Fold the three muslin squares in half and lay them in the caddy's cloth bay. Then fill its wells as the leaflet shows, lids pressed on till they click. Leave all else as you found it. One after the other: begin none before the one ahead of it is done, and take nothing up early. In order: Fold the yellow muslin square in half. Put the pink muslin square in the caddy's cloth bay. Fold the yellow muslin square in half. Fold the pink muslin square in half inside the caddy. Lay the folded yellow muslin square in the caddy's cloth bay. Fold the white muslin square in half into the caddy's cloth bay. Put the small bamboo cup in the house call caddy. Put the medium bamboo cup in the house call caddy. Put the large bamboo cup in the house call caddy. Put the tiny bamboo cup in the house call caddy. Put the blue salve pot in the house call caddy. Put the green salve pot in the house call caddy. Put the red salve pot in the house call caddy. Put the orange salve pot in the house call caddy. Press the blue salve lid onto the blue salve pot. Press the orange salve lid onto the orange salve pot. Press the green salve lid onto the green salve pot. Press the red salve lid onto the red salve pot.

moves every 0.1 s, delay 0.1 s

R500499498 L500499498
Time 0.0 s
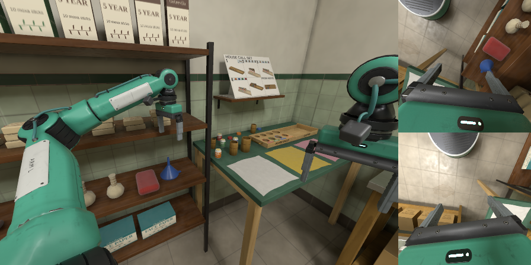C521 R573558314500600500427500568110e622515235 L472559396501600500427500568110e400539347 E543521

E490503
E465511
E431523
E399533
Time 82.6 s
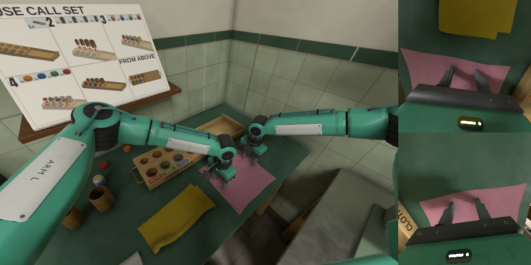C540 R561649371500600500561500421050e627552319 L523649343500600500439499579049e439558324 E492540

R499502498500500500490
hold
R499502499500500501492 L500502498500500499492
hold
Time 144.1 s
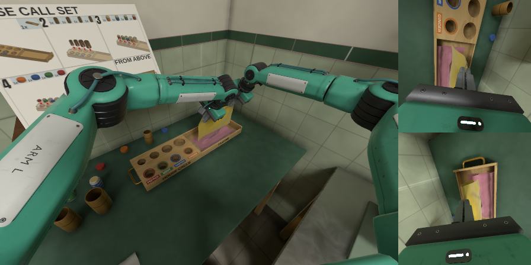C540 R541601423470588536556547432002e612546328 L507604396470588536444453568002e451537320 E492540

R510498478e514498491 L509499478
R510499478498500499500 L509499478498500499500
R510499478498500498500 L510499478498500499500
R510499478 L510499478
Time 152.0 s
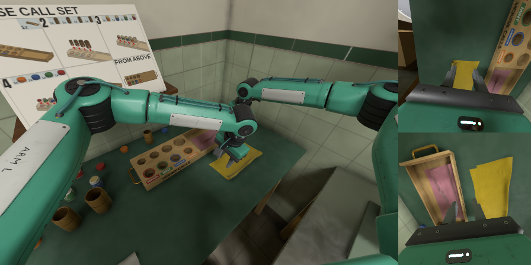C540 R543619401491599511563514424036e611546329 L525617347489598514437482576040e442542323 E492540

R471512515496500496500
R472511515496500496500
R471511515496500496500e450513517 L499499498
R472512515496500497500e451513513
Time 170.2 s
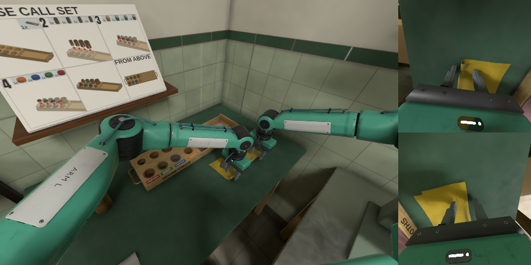C540 R572646378500600500564500423041e631555315 L537646351500600500436500577040e452567323 E492540

R499505499 L499505499
hold
hold
hold
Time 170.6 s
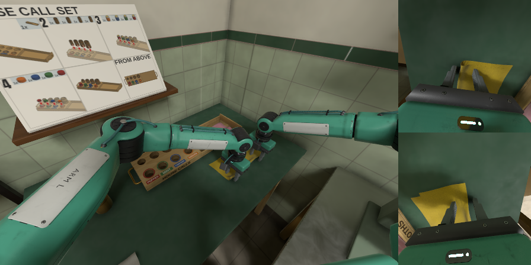C540 R572648378500600500564500423041e631556315 L537648351500600500436500577040e452568323 E492540

hold
hold
L500498498
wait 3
R499498499500500500489 L499500499500500500490
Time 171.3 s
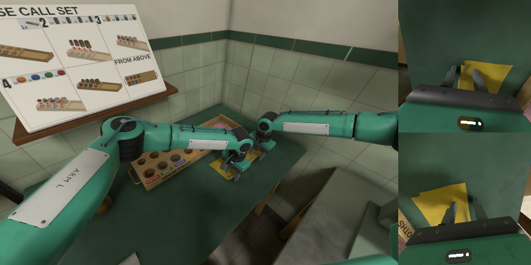C540 R572648378500600500564500423041e631556315 L537648351500600500436500577040e452568323 E492540

hold
hold
hold
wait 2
R500499499500500500490 L499499499501500500490
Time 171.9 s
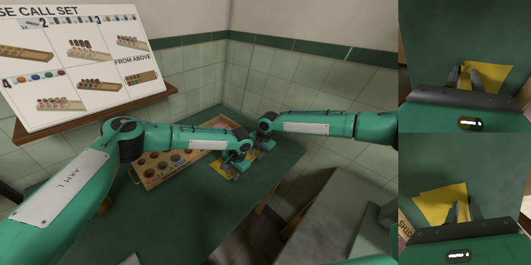C540 R572648378500600500564500423030e631556315 L537648351500600500436500577030e452568323 E492540

hold
L499499499500500500500
hold
R499499499500500500490 L500499499500500500490
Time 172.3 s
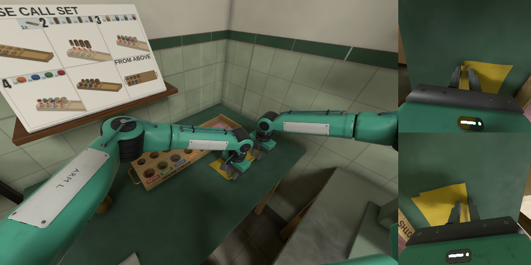C540 R572648378500600500564500423020e631556315 L537648351500600500436500577020e452568323 E492540

hold
hold
hold
R499498499501500500495 L499499499500500500495
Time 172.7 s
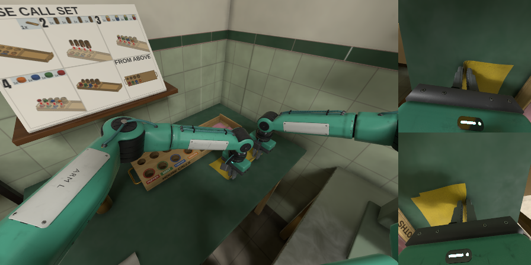C540 R572648378500600500564500423009e631556315 L538648351500600500436500577010e452568323 E492540

R499498499500500500495 L499499499500500500495
hold
hold
hold
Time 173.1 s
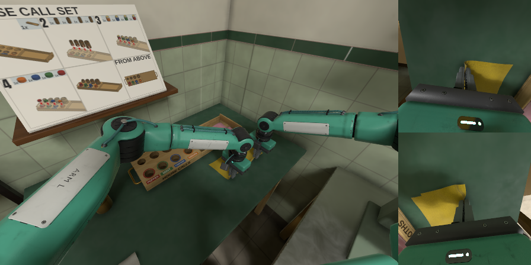C540 R572648378500600500564500423002e631556315 L538648351500600500436500577003e452568323 E492540

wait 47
R498495501 L497496501
R496491503 L495492503
R494489505 L495490503e497494500
R494489505 L496490503e498493500
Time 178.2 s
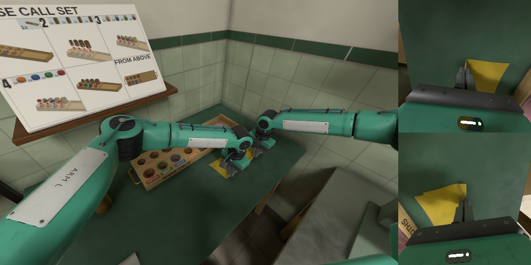C540 R571646379500600500564500423002e631555315 L536646352500600500436500577002e452567323 E492540

R495489504 L496489504
R496490504501500500500 L495489505
R494487506502500501500 L494486506501500501500
R492485507503500502500e495494504 L492486507503500502500
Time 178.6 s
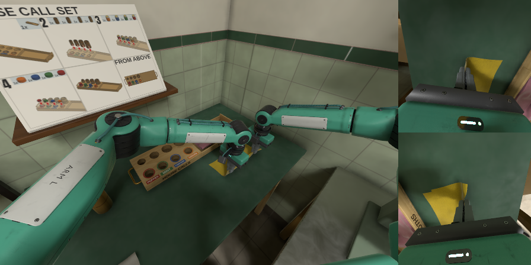C540 R570642381499600500564501423002e629554316 L535641354500600500436500577002e450564323 E492540

R491483508503500502500 L491485508503500502500
R491482509503500502500 L491485508503500502500
R492483508503500502500 L491485508503500503500
R492483508503500503500 L492485508504500503500
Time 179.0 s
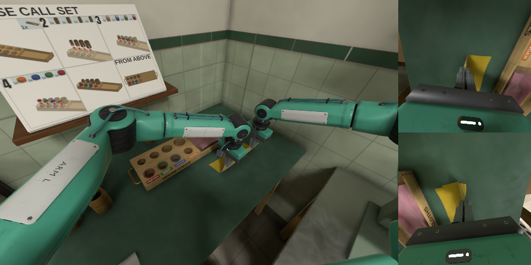C540 R566635385496600504564506423002e628551317 L532635358496600504436495577002e449560324 E492540

R492483508503500503500 L492484509504500503500
R492483508503500502500 L492485508503500502500
R491483508504500502500 L491485508503500502500
R491484508504500502500 L491485508503500503500e502488499
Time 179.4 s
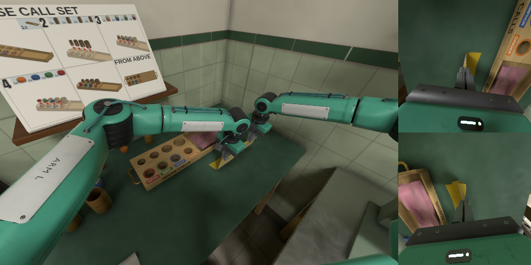C540 R563629389493599509564511424002e628550317 L528629362493599509436488576002e448555324 E492540

R492484508503500503500 L492484508503500503500
R492483509503500503500 L492484508503500503500
R493481509504500503500e496493502 L492483509504500502500
R493480509504500503500 L493481510504500503500
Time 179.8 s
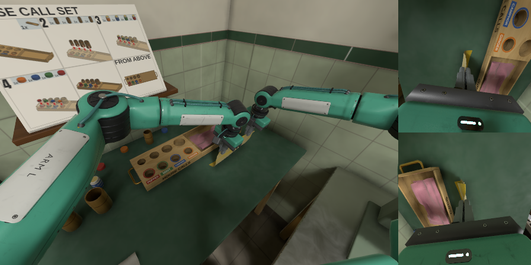C540 R560622393489598513563518424002e627548318 L525623366488598513437482576002e448550323 E492540

R493479509504500503500 L493480510504500503500
R493479509504500503500 L494480509504500503500
R494480510504500503500 L494480509504500503500
R494480510504500503500 L494480509503500503500e506489498
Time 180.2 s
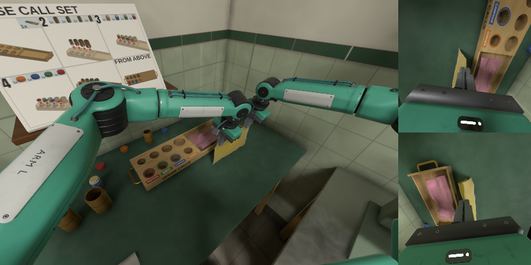C540 R557613397484597519562525425002e627545317 L523615371484597519438475574002e448545323 E492540

R494480510504500503500 L493480510504500503500e504486497
R493480510504500503500 L493481510504500503500
R490484514504500503500 L490485514504500503500
R487488518504500503500 L488489518504500503500
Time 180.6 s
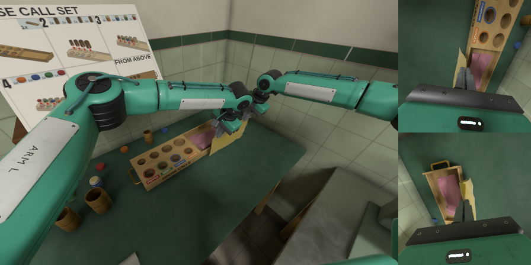C540 R555606402480595524561531427002e626544318 L520607375480595524439469573002e449540322 E492540

R486492521504500503500 L486492521504500504500
R486492521504500503500 L486492521505500504500
R486491520505500503500e485500511 L486491521505500503500
R486491520505500504500e485501511 L486491520505500503500
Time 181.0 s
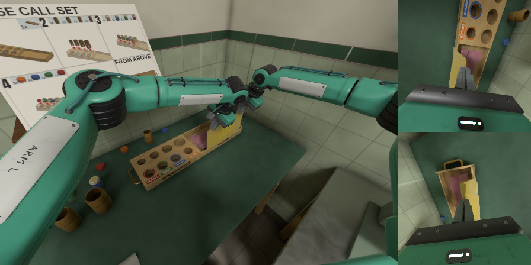C540 R549603411475592529559538429002e621544321 L515604384475592530441461571002e449538321 E492540

R486491520505500504500e485502511 L486491520504500503500
R487492520504500503500 L487492520504500503500
R487495518503500502500 L487496518504500503500
R487499515503500502500 L487500515
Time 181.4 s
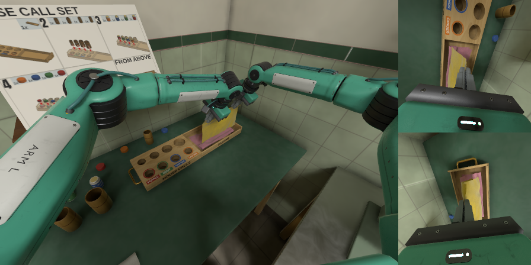C540 R544600420471589534557545431002e616544325 L509601393471589535443455568002e450538321 E492540

R487501513 L487501513502500502500
R487500513502500502500 L486500513502500501500
R487500513502500502500 L487501513502500501500e502503500
R487501513503500501500 L486501514502500501500
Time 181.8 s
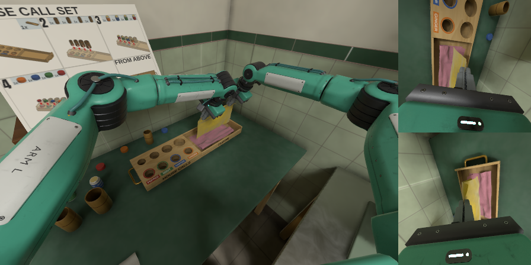C540 R539601427468588537556548433002e610546329 L504602399469588537444452567002e449539321 E492540

R487500513503500501500 L488501513502500502500
R488500513 L487501513503500502500
R488501513502501502500 L488501513
R487501512 L487501513502500501500
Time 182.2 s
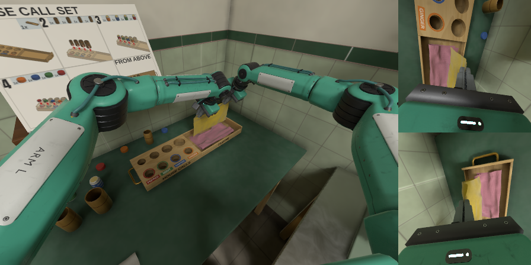C540 R534601433467586539555551434002e604548332 L499603406467585540445448566002e449540321 E492540

R489502510502500501500e482503508 L489503510
R491504508e483503507 L491504508
R492505507e483508508 L492505507
R493505507e483508507 L493505507
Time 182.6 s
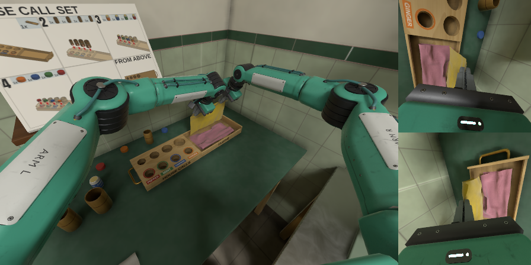C540 R530603437466585541554553435002e598549335 L495604410466585540445447565002e449542322 E492540

R493506507e482509508 L492506507
R493506506 L492506506
R494506504 L494506504
R496505502 L497506502
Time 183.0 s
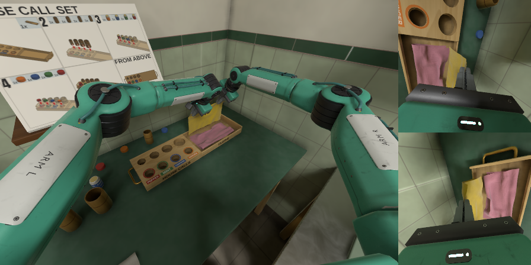C540 R527606441466585541554553435002e593552337 L492607414466585540446447565002e450545322 E492540

R498506501 L498506500
R498506500 L497506500
R497505500 L497506500
R497505500 L497506501
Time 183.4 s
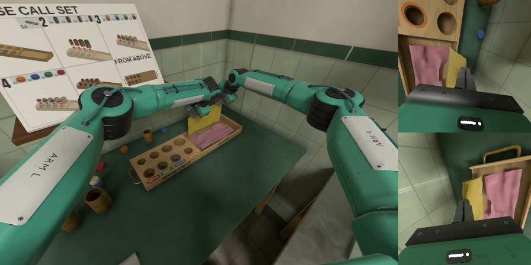C540 R526609442466585541554553435002e591554338 L491610415466585541446447565002e450548322 E492540

R498503500
hold
hold
hold
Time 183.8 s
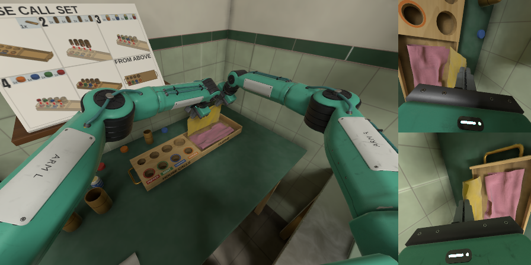C540 R526611442466585541554553435002e590555338 L491612415466585540446447565002e450549322 E492540

hold
hold
hold
hold
